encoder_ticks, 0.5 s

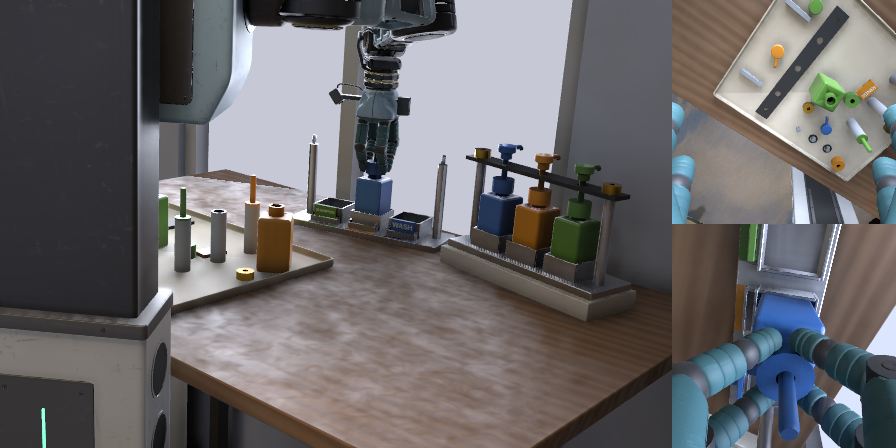R joints 85 30 -102 48 -84 76 -150, 613 -293 122, 0 0 -100, 97 -23 0, 3, tips 19 -9 130, 19 11 130, -19 12 130, -19 -12 130. L joints 114 38 -95 95 -71 97 -33, 472 145 362, 0 0 -100, 0 -100 0, 112, tips 19 66 131, 19 -66 131, -19 -66 131, -19 66 131. Torso joints 753. Base. Camera -1013 -354 478, 96 7 -28, 9 -99 6
3010,2394,891,2589,1096,2914,343,3,19,-9,130,19,11,130,-19,12,130,-19,-12,130,3343,2484,962,3133,1245,3157,1678,112,19,66,131,19,-66,131,-19,-66,131,-19,66,131,753,0,0,2048

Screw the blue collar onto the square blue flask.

3011,2397,886,2595,1099,2906,1144,0,18,9,121,19,-15,115,-19,-17,113,-19,17,114,3343,2484,961,3133,1245,3157,1678,112,19,66,131,19,-66,131,-19,-66,131,-19,66,131,753,0,0,2048
